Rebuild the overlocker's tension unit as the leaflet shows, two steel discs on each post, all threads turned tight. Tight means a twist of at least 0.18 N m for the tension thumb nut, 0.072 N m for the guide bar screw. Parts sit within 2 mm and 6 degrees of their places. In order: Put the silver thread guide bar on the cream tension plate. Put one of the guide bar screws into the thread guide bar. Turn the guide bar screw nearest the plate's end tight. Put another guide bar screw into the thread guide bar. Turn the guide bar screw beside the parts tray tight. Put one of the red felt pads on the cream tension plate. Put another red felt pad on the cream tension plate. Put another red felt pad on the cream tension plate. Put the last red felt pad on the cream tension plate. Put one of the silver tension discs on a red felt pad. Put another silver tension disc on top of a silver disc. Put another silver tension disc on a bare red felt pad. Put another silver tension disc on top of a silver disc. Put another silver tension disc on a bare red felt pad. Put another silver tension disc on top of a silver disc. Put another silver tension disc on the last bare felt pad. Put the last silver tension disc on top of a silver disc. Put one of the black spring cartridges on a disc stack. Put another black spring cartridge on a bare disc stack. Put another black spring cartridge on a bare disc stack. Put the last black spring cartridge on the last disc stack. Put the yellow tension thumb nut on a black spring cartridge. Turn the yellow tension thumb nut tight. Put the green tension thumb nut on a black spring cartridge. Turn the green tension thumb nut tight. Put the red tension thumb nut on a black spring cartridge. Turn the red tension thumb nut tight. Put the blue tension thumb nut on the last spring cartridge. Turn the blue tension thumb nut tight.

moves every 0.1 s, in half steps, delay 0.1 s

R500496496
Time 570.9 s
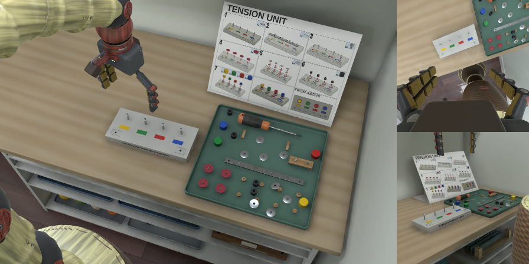C555 R457706425501600500581499441132e430581339

R500500496
R500512498e503516508
R500526498e502532506
R500538496e502542506
R502544496e503544508
R502548496e503546510
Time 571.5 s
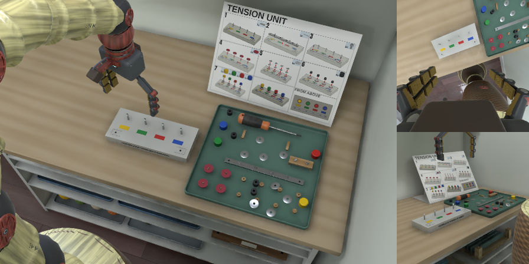C555 R457711425501600500581499441132e430586339

R500546496e503546510
R500540498e502544506
R500536498e502544506
R500536496e502542504
R500536496e502542506
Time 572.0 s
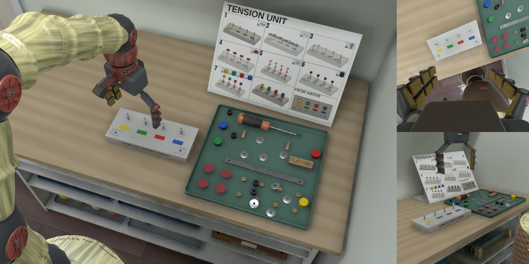C555 R457724425501600499581499441132e430598340

R502538498e503542508
R502536498e502542506
R500536498e502542504
R500536496e502542504
R500534496e500542504
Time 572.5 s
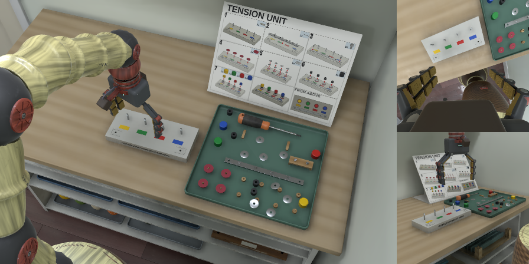C555 R457735425501600500581499441132e430609340

R500522498e500538500
R500508498e500522502
hold
hold
hold
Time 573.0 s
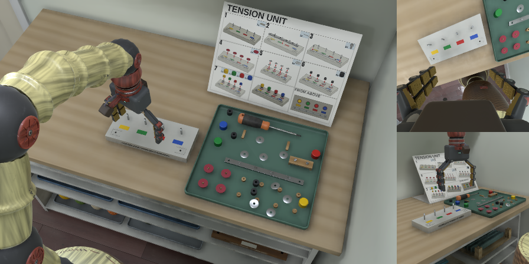C555 R457741425501600500581499441132e430616339

hold
R524502494500510500460
R549508490500520500460
R573514489500528500460
R589516486500536500500
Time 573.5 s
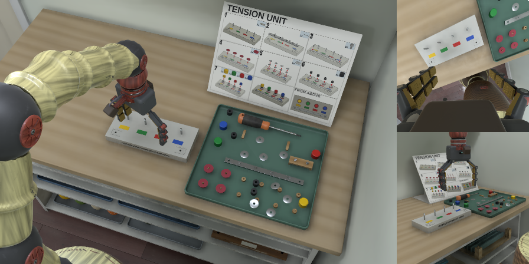C555 R462742424500600500576499435132e432616340

R599516485502542500500
R605518484500544498500
R609518484500544496460
R609520484500544496460
R609518484500544498460
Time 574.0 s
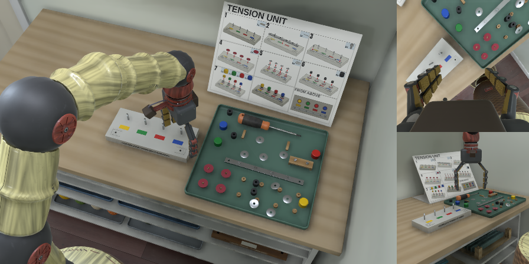C555 R489748420499600499546500411110e443620346

R609518484500544498460
R609518484502544496460
R607518484502544496460
R607518484500544498460
R603518485500542498464
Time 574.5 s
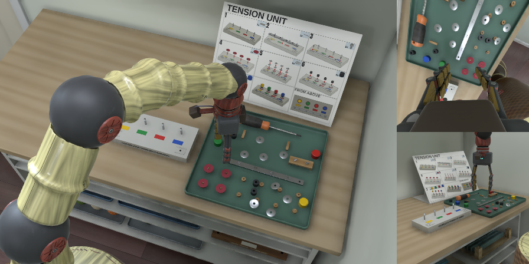C555 R518754416499600500505500400064e458627351

R593520487500538498500
R579520488500534496500
R560522492500528496500
R542524495500520496500
R524522496502512498500
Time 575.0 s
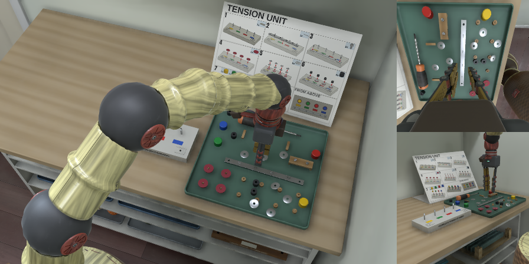C555 R542760413499600500471499404028e473635355

R510516497
R500508498
R498500500500500498500
hold
hold
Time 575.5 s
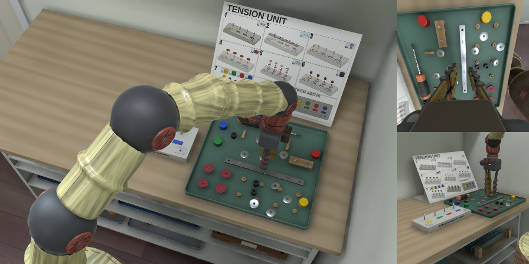C555 R545765413500600500466500406028e476638356

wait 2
R498496498
R496494498
hold
R498496498
hold
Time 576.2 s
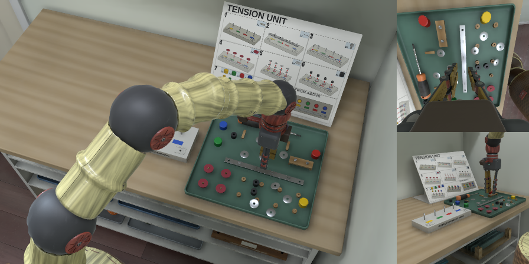C555 R545764413500600500466500406028e476638356

hold
R500518496
R499538492
R499548492
R500542494
R498532496
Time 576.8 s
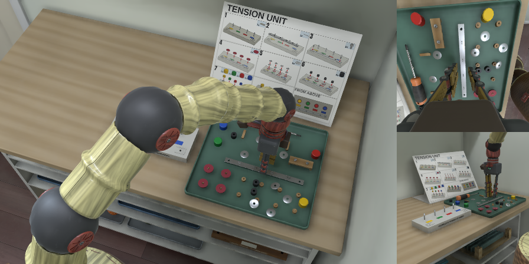C555 R545772412500600500466500406028e478641358

R498520498
R498508498
hold
R498498498500500500490
R498498498500500500481
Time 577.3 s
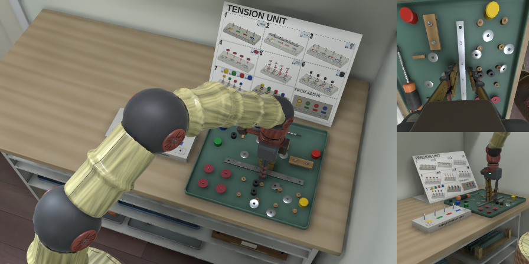C555 R545777411500600500466500406028e480643359

hold
hold
hold
hold
R498496500
hold
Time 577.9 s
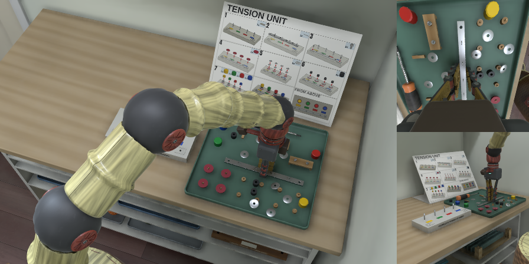C555 R545777411500600500466500406016e480643359

hold
hold
R498496498500500500504
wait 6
R500474500
R494450500
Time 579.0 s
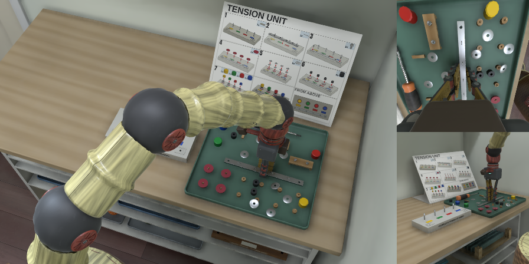C555 R545777411500600500466500406016e480643359

R474434506
R449438512
R423450520
R402470525
R394484528
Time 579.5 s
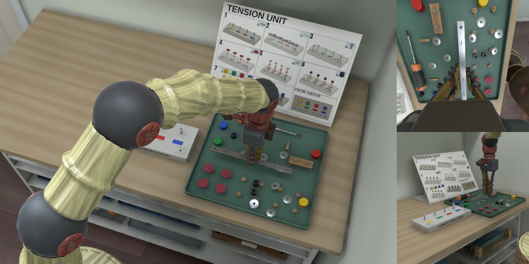C555 R532763415501600500466500406016e470634355

R394488528500498502500
R394492528
R394494528
R394494528
R396494526500498502500
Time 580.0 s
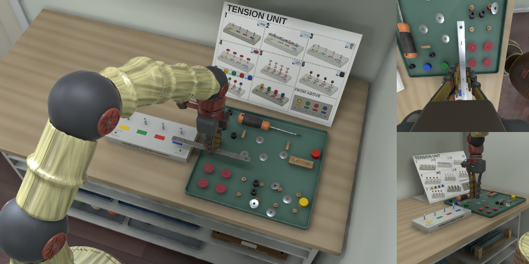C555 R503762423501600500467500406016e455628355

R396496526
R396498526
R398498527
R402498525
R411498522
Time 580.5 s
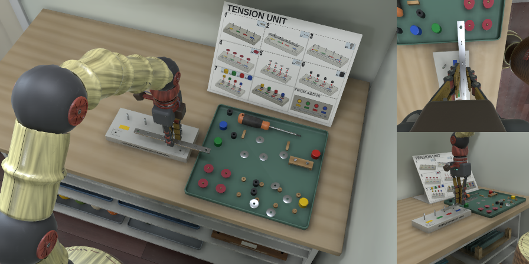C555 R475761431501600500468500405016e442625356

R423502520
R441510514
R459518509
R476520504
R490516501
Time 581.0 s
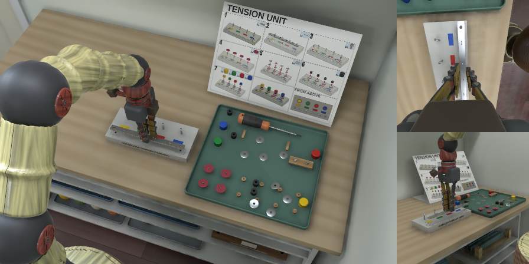C555 R458765436501600500468500405016e435626359

R498506498
hold
hold
R500496498
hold
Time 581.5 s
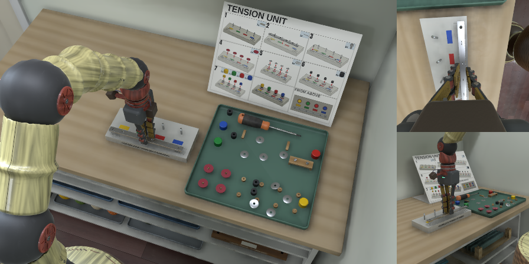C555 R457767436500600500468500405016e435627360

R502496498
hold
R502496498
hold
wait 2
R500498498500498500500
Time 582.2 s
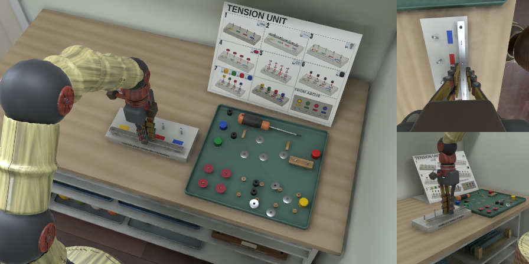C555 R457767436500600500468500405016e436627361

R500502500
R500504502
R500506504
R502506502
R502506500
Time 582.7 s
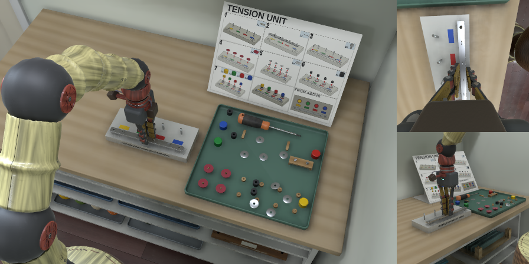C555 R457769437500600500468500405016e436628362

R500504498
R500502498
R500502498
R502500500
R504500500
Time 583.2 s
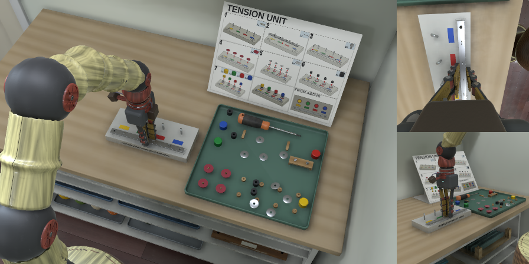C555 R457771437500600500468500405016e436629364

R502498500
R498498500
R498498496
R498498494
R500498494
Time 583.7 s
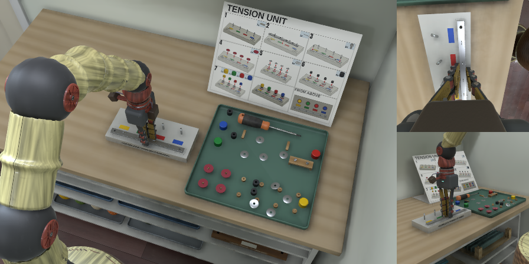C555 R457771438500600500468500405016e436629364

R502498494
R502498496
R502498498
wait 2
R500496498
R500492498
R502490498
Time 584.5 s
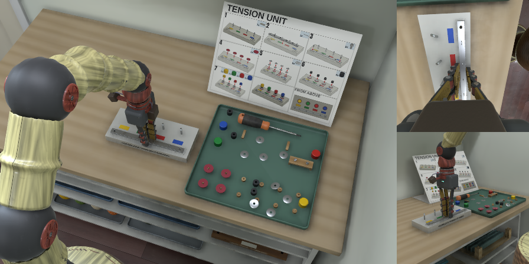C555 R457771437500600500468500405016e436629364

R504490498
R504494496
R502500496
R502502498
R502500500
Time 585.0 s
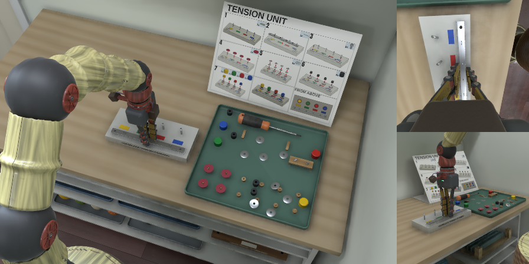C555 R458771437500600500468500405016e437629363

hold
R500498500
R498496498
R498496496
R500496494
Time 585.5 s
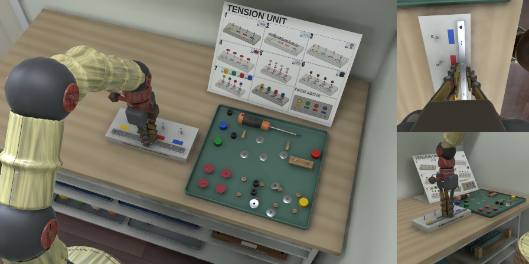C555 R458771437500600500468500405016e436629364

R502496494
hold
R502496498
hold
hold
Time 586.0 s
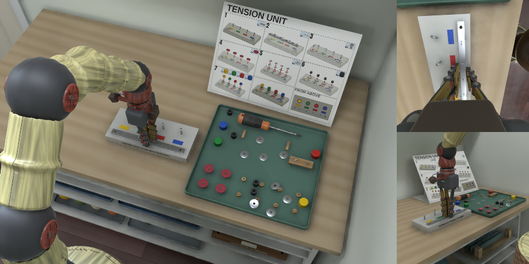C555 R458771437500600500468500405016e437629364

R500498498500500500510
hold
hold
hold
hold
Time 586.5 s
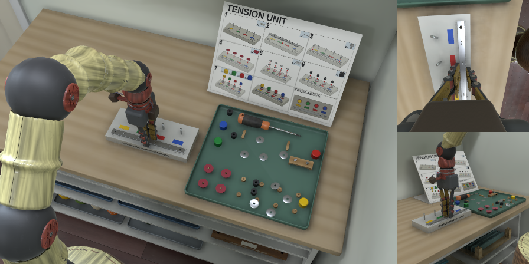C555 R458772437500600500468500405016e437629364

hold
hold
hold
R502486498
R500464498
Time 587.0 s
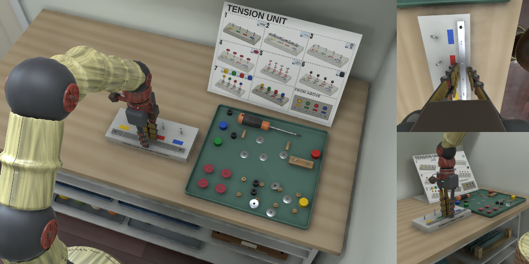C555 R458771437500600499468500405026e437629364

R512448495
R533444490
R563458485500502502491
R589480484
R603496481500502500500
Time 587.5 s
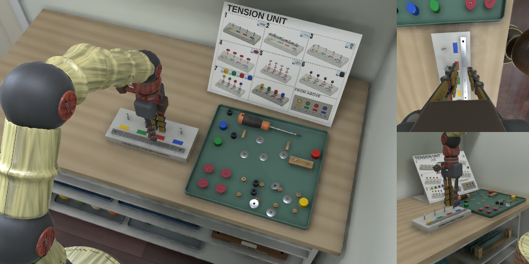C555 R468760435499600500467500405026e438625358

R607498480
R605496480500502498500
R605496478
R605496478500502496500
R607498480
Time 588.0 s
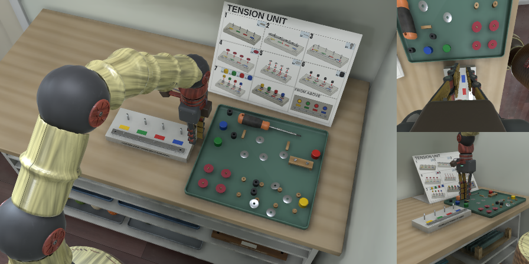C555 R497760430499600500466500406017e450628358

R607498480500502498500
R607498480
R605498478500502498500
R605498478
R605496480500502498500
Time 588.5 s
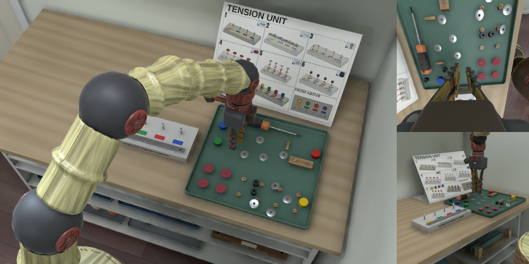C555 R526760425499600500464500407017e464633359

R605496480500504498500
R605498480
R607496480
R603498481500502498500
R601498481
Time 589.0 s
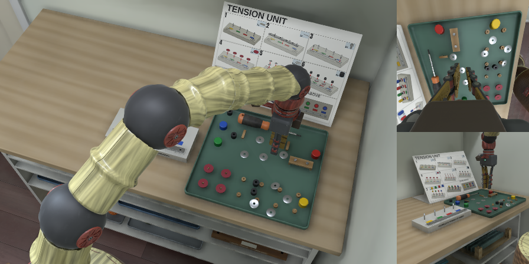C555 R555760420499600500462499407017e480642360

R591502481502502498500
R579508484
R559520488500502496500
R540528493
R520530497
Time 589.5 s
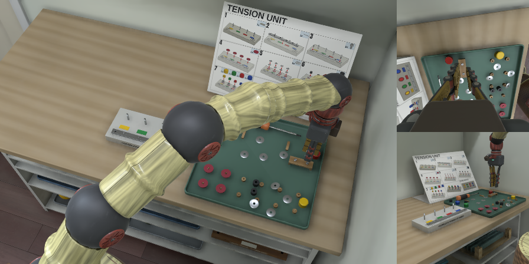C555 R577764416499600500460500408017e495654361

R506522500
R498512500
hold
hold
hold
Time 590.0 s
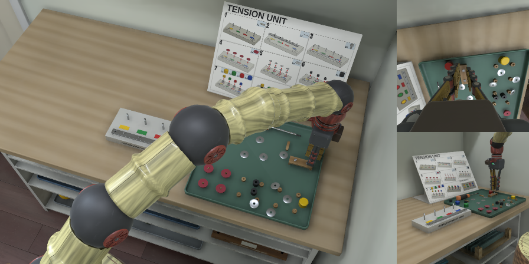C555 R579769416500600500460500408017e497658362

hold
hold
R496496500
R494496500
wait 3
R498510498
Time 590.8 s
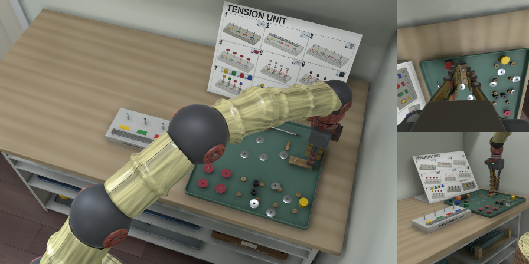C555 R579769416500600500460500408017e497658362

R496522496
R496524496
R498514498
hold
hold
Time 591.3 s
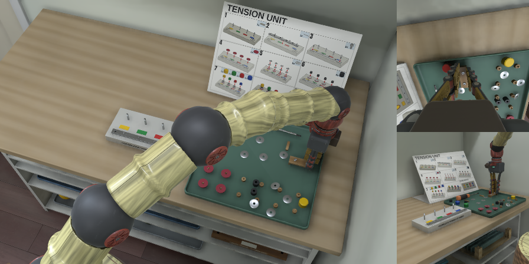C555 R579774415500600500460500408017e498660362

R496498500
R496498500500500500490
hold
hold
hold
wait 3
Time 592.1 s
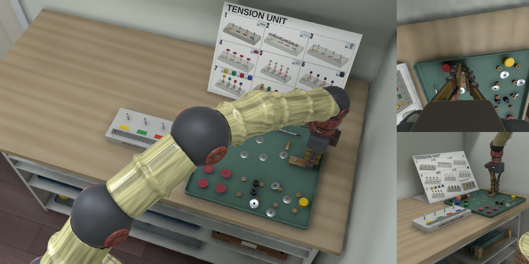C555 R579774416500600500460500408008e498660362

hold
R498496498500500500497
hold
hold
hold
hold
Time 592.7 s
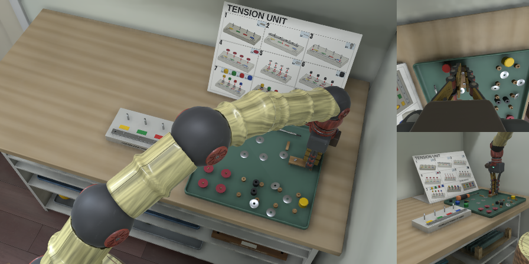C555 R579774415500600500460500408008e498660362

R496474500
R488456501500494500500
R460454507500466500500
R431472511500438500500
R419482516500428500500
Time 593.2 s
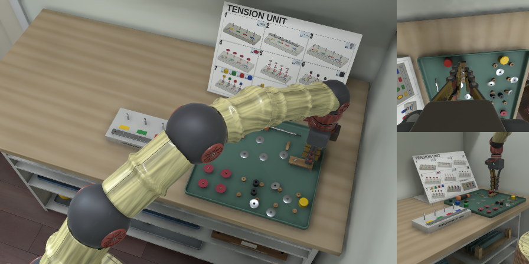C555 R575768416500600500471500404008e495655361

R415486516500424500500
R417488516500424500500
R415488514500424500500
R417488514500424502500
R417488514500424502500
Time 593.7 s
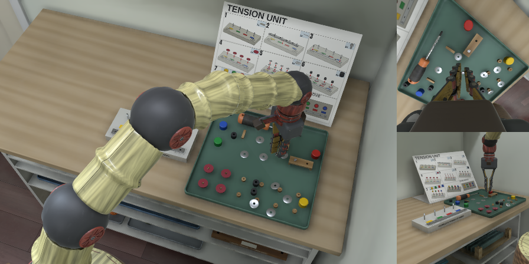C555 R553765421501600500540500408008e481644361

R417488516500424500500
R415488514500424500500
R415488514500424502500
R417486514500424502500
R419488514500424502500
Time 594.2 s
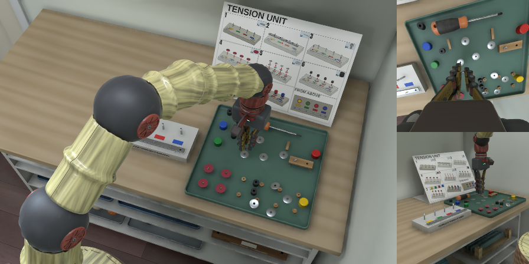C555 R530762425501600500591500458008e468636360

R419490514500424502500
R417490514500424500500
R417490514500426500500
R417490514500426502500
R419492514500424502500
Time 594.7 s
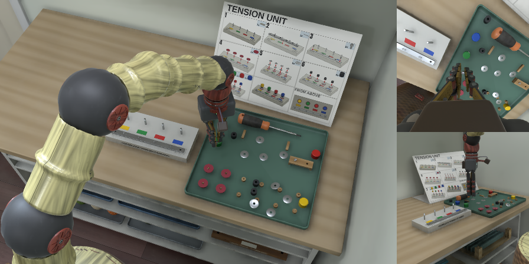C555 R510760429501600500598499522008e456630359

R419494514500424502500
R419494512500424502500
R419494512500424502500
R417494514500424502500
R417494514500424502500
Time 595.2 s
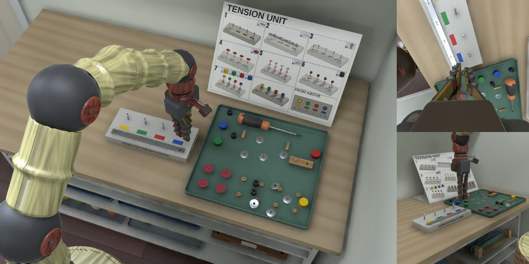C555 R485759434500600499552500585008e446627358

R419496514502424502500
R419498512502424502500
R419496512500424502500
R419496514500424502500
R419498514500426502500
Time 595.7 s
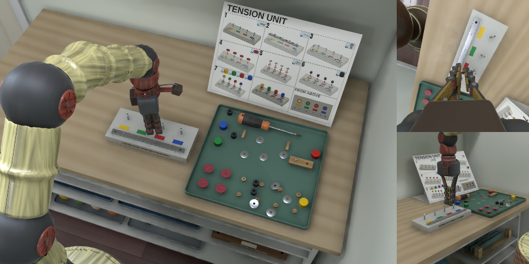C555 R462759439501600500482501598008e436626358

R419498514500426502500
R419498512502424502500
R423502512502426502500
R431508511500432502500
R448518508500444502500
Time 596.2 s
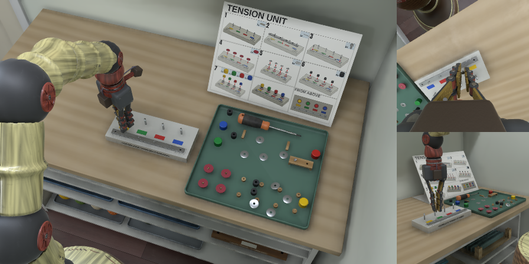C555 R440759443501600500422501563008e428626360

R466526504500458502500
R484524501502476502500
R494518498
R500508496
hold
